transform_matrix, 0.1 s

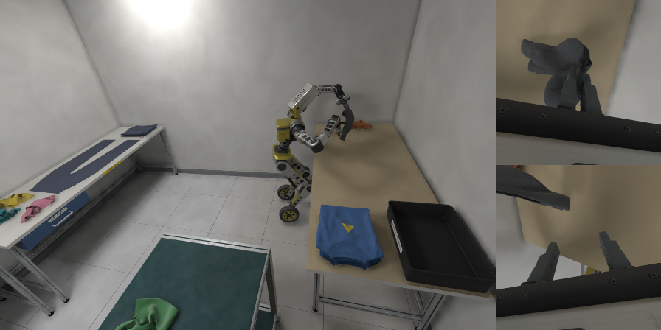R 369 -182 1024, 30 56 -78, 6 -82 -57, 60. L 512 63 1113, 45 -23 -86, 77 -40 51, 7. Base. Camera -172 -1970 1913, -11 84 -54, 99 5 -13
right matrix: 0.953 0.062 0.295 0.369 -0.119 -0.822 0.557 -0.182 0.277 -0.567 -0.776 1.024; gripper: 0.060
left matrix: 0.458 0.766 0.451 0.512 0.889 -0.395 -0.232 0.063 0.001 0.507 -0.862 1.113; gripper: 0.007
base: 0.000 0.000 0.000

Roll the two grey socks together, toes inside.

right matrix: 0.934 0.103 0.343 0.386 -0.158 -0.742 0.651 -0.162 0.322 -0.662 -0.677 1.043; gripper: 0.061
left matrix: 0.457 0.766 0.451 0.512 0.889 -0.393 -0.233 0.063 -0.001 0.508 -0.861 1.113; gripper: 0.006
